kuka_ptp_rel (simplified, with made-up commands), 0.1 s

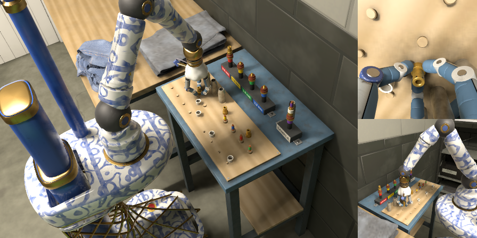R joints -26 29 -1 119 1 31 23, 420 163 15, 0 0 -100, 100 -1 0, 16, tips 0 -15 147, 15 8 146, -14 8 146. Torso joints 499. Base. Camera 1 -877 1101, 19 65 -74, 89 -43 -14

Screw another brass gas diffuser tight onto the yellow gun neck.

PTP_REL {A1 -0.04, A2 -1.03, A3 -0.04, A4 -0.18, A5 -0.05, A6 1.23, A7 0.05}
GRIP(1.1)
